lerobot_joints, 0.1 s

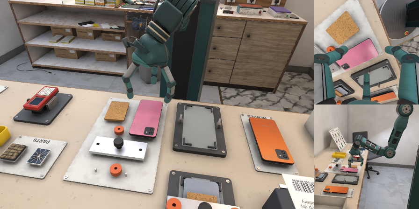R joints -20 7 109 -35 -95 -126, 437 62 883, 0 0 -100, -72 69 0, 102, tips 0 -60 152, 51 30 153, -51 29 153. Torso joints 730. Base. Camera 891 276 1208, -74 -31 -60, -41 91 3
{"j1.pos": -20.0, "j2.pos": 6.8, "j3.pos": 109.5, "j4.pos": -35.4, "j5.pos": -94.9, "j6.pos": -126.0, "grip.pos": 69, "thumb_x.pos": 0.0, "thumb_y.pos": -60.0, "thumb_z.pos": 152.2, "index_x.pos": 51.1, "index_y.pos": 29.5, "index_z.pos": 152.7, "middle_x.pos": -51.1, "middle_y.pos": 29.5, "middle_z.pos": 152.7, "t1.pos": 729.7, "forward.pos": 0.0, "left.pos": 0.0, "turn_left.pos": 0.0}

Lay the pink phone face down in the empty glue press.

{"j1.pos": -19.8, "j2.pos": 4.9, "j3.pos": 104.0, "j4.pos": -35.3, "j5.pos": -88.6, "j6.pos": -121.7, "grip.pos": 69, "thumb_x.pos": 0.0, "thumb_y.pos": -59.5, "thumb_z.pos": 152.0, "index_x.pos": 51.4, "index_y.pos": 29.7, "index_z.pos": 152.7, "middle_x.pos": -51.4, "middle_y.pos": 29.6, "middle_z.pos": 152.7, "t1.pos": 729.7, "forward.pos": -0.2, "left.pos": 0.0, "turn_left.pos": 0.0}
